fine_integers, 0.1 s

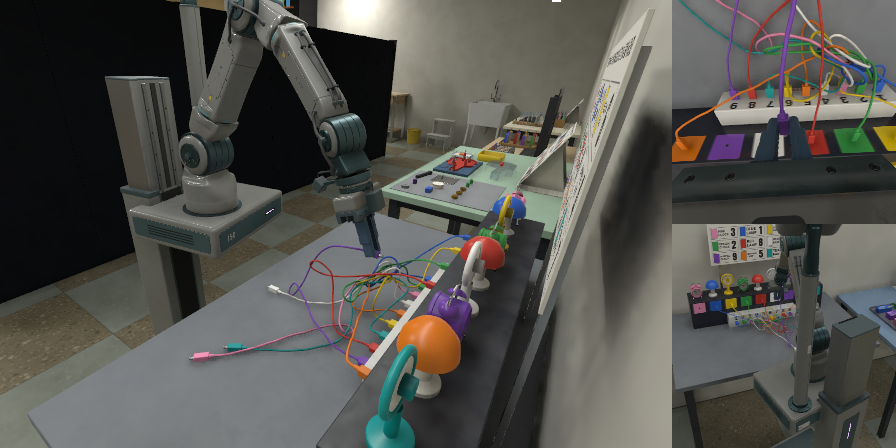R 588 -165 200, 36 -7 -93, 18 98 0, 12. Camera 729 -751 526, -32 85 -42, 93 37 4
58845,-16531,20004,2502,27612,-512,1202

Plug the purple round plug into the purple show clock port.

58702,-22670,19597,3584,27506,-716,0
